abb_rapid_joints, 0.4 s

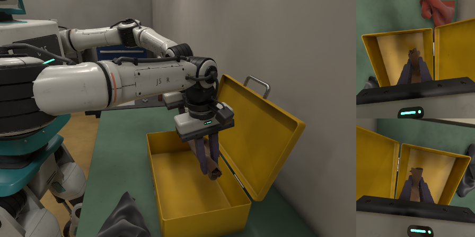R joints 98 28 -100 71 93 -76 -64, 617 -177 149, 19 5 -98, -94 -27 -19, 20. L joints 99 0 -104 60 -85 80 165, 579 -7 147, 18 5 -98, 95 26 19, 20. Torso joints 363. Base. Camera 521 -599 511, 2 89 -46, 100 -1 3
T_ROB_R: MoveAbsJ [97.6,28.4,-100.2,70.8,93.1,-76.1,-63.5], vmax, fine, tool0;
T_ROB_R: g_MoveTo 20.0;
T_ROB_L: MoveAbsJ [99.5,0.3,-103.9,60.3,-85.4,79.8,164.7], vmax, fine, tool0;
T_ROB_L: g_MoveTo 20.1;
Set_torso [362.9];
Set_base [0.0,0.0,0.0];

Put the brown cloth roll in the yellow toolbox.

T_ROB_R: MoveAbsJ [93.1,25.7,-100.3,64.7,91.2,-72.4,-67.0], vmax, fine, tool0;
T_ROB_R: g_MoveTo 12.0;
T_ROB_L: MoveAbsJ [95.4,-1.9,-105.6,54.5,-87.6,76.2,163.0], vmax, fine, tool0;
T_ROB_L: g_MoveTo 10.6;
